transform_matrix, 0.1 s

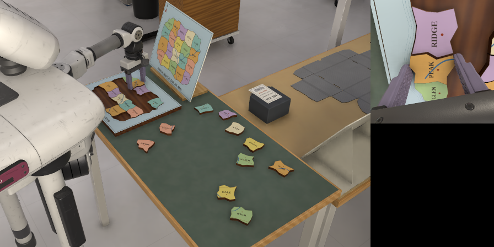R 798 339 30, 0 0 -100, -100 1 0, 61. Base. Camera -172 -760 973, 59 51 -62, 65 -76 -1
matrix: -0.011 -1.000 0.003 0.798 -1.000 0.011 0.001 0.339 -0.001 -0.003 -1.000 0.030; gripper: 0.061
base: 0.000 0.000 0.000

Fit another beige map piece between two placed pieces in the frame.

gripper: 0.076
